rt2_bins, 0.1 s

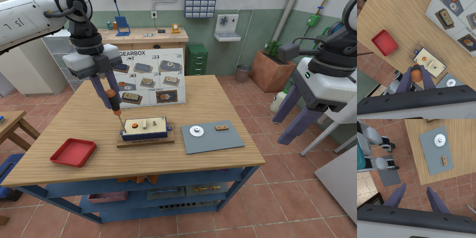R 409 -270 1089, 0 0 -100, 96 -27 0, 71. L 520 241 1082, 0 0 -100, 82 -57 0, 29. Camera 152 3 1369, 71 2 -70, 3 -100 0

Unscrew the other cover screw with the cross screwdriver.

0 128 128 128 128 128 128 113 128 128 129 128 128 84 255
